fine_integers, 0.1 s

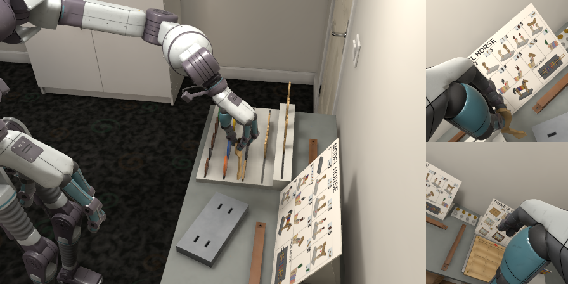R 600 -478 532, 0 0 -100, 100 0 0, 119, tips 21 -14 152, 30 130 154, 6 130 155. L 775 95 254, 4 -1 -100, -99 11 -4, 0, tips 21 -47 152, 33 -66 154, 8 -67 153. Base. Camera 1032 -919 1152, -24 72 -65, 95 30 -2
59967,-47839,53178,22192,22222,75,11900,2130,-1358,15191,2993,12960,15360,575,13027,15451,77478,9531,25411,-20753,23215,-487,0,2072,-4651,15229,3274,-6606,15419,832,-6673,15345,0,0,0

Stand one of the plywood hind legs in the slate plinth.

59970,-47851,53192,22186,22218,84,11900,2124,-1353,15192,2996,12954,15362,572,13022,15453,74164,4929,23540,-20013,23982,-447,0,2456,-7350,14093,2985,-5166,14761,798,-5453,14682,-1,6,1
